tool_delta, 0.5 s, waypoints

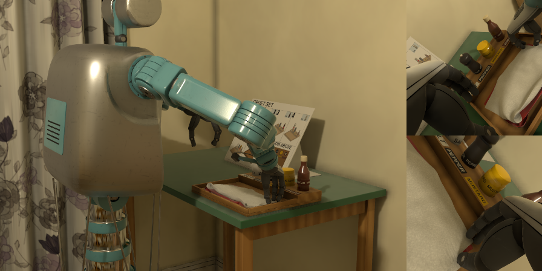R 214 488 1622, 0 100 0, 60 0 80, 25, tips 15 26 124, 21 65 126, 4 66 125. L 0 333 1766, 0 100 0, -97 0 -23, 55, tips 15 -12 124, 21 -82 125, 4 -82 125. Base. Camera 1294, 0 17 98, 100 1 0

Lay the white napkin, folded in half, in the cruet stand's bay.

R497508504500500476475t501521496i500486497m500491499 L500500500500500500501t500500500i500500500m500500500 B500500500
